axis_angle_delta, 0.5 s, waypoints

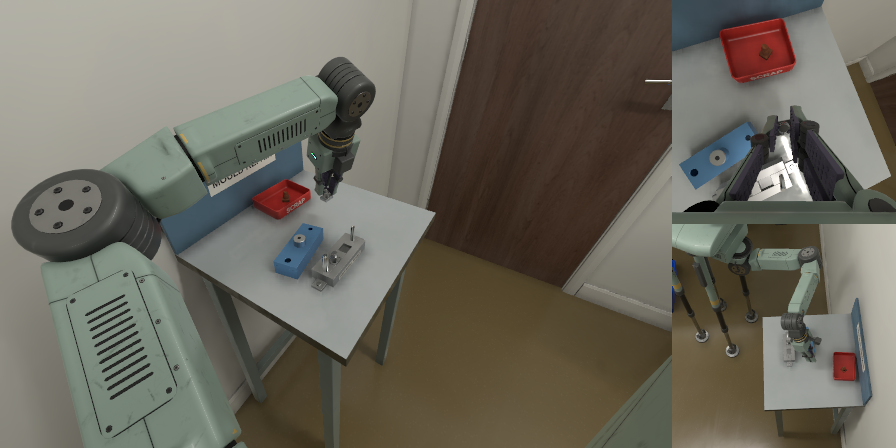R 726 -310 115, 41 -5 -91, 8 -99 9, 15. Base. Camera 230 -44 460, 67 -40 -63, -51 -86 0

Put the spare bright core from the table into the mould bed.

position: -10.9 1.9 -1.6; rotation: -0.28 0.26 0.93 9.0; gripper: 0.9
base: 0.0 0.0 0.0
